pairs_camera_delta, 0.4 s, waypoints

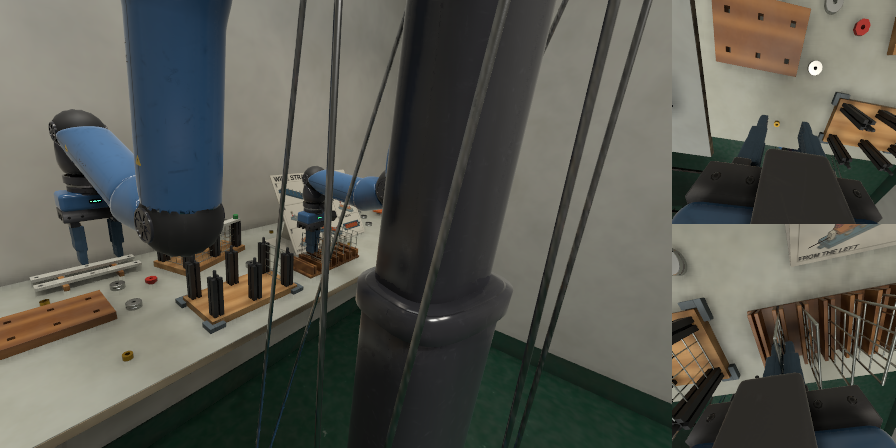R -77 77 975, -7 95 30, 65 -19 74, 6. L -454 56 587, -7 95 29, 65 -18 74, 45. Base. Camera 439, 7 -95 -30

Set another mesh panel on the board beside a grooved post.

R: position x=+1 y=-116 z=-52 rotation rx=+0.6 ry=-6.5 rz=-1.8 grip=-6 | L: position x=+0 y=+0 z=+0 | base forward=+0 left=+0 turn_left=+0.0
